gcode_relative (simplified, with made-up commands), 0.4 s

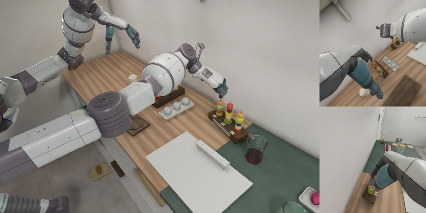R 1071 24 180, 45 12 -88, 25 -97 0, 0, tips 22 45 153, 24 72 155, 9 54 93. L 689 274 398, 0 0 -100, -100 0 0, 119, tips 21 14 152, 30 -130 154, 6 -130 154. Base. Camera 584 -700 756, 19 78 -60, 94 -32 -11

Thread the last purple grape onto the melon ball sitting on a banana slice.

T1 G91 G1 X0.3 Y-0.6 Z-14.1
T1 M100 (thumb) -1.1 -1.6 0.1
